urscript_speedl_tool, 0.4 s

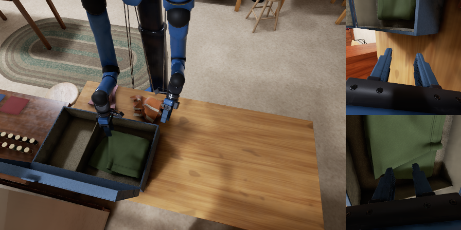R -357 1017 459, -1 93 -36, -1 -36 -93, 35. L -56 993 519, -30 71 -64, 30 70 64, 43. Base. Camera 1170, -1 88 48, 100 1 0

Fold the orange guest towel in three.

speedl(in_tool([0.042, -0.142, -0.062, 0.18, 0.12, -0.40]), a=5) # right
rq_move(149) # right
speedl(in_tool([0.000, 0.000, 0.000, 0.00, 0.00, 0.00]), a=5) # left
rq_move(138) # left
set_base([0.000, 0.000, 0.000])
